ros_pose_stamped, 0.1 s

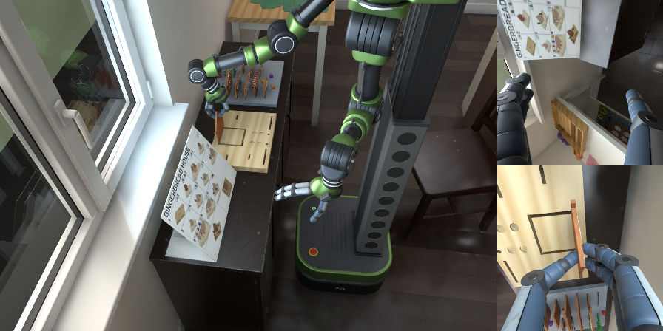R 603 -95 962, 9 -6 -99, 100 -4 9, 1, tips 0 -9 145, 12 9 146, -12 9 146. L 250 449 1099, 68 10 -73, -74 8 -67, 126, tips 0 75 145, 12 -74 147, -12 -74 147. Base. Camera 259 1189 2161, 11 -64 -76, -99 -11 -5
right_pose: {position: {x: 0.6033, y: -0.0951, z: 0.9618}, orientation: {x: 0.720, y: 0.692, z: 0.012, w: 0.051}}
right_gripper: {position: 0.0011}
right_thumb: {thumb_x: 0.0000, thumb_y: -0.0090, thumb_z: 0.1448}
right_index: {index_x: 0.0115, index_y: 0.0094, index_z: 0.1463}
right_middle: {middle_x: -0.0115, middle_y: 0.0091, middle_z: 0.1464}
left_pose: {position: {x: 0.2502, y: 0.4493, z: 1.0985}, orientation: {x: -0.642, y: 0.673, z: -0.213, w: 0.298}}
left_gripper: {position: 0.1261}
left_thumb: {thumb_x: 0.0000, thumb_y: 0.0752, thumb_z: 0.1454}
left_index: {index_x: 0.0115, index_y: -0.0741, index_z: 0.1465}
left_middle: {middle_x: -0.0115, middle_y: -0.0741, middle_z: 0.1465}
base: {forward: 0.0000, left: 0.0000, turn_left: 0.000}

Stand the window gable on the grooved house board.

right_pose: {position: {x: 0.6023, y: -0.0963, z: 0.9619}, orientation: {x: 0.720, y: 0.692, z: 0.013, w: 0.051}}
right_gripper: {position: 0.0000}
right_thumb: {thumb_x: 0.0000, thumb_y: 0.0042, thumb_z: 0.1387}
right_index: {index_x: 0.0115, index_y: -0.0031, index_z: 0.1409}
right_middle: {middle_x: -0.0115, middle_y: -0.0034, middle_z: 0.1414}
left_pose: {position: {x: 0.2501, y: 0.4493, z: 1.0986}, orientation: {x: -0.642, y: 0.673, z: -0.214, w: 0.298}}
base: {forward: 0.0000, left: 0.0001, turn_left: 0.000}
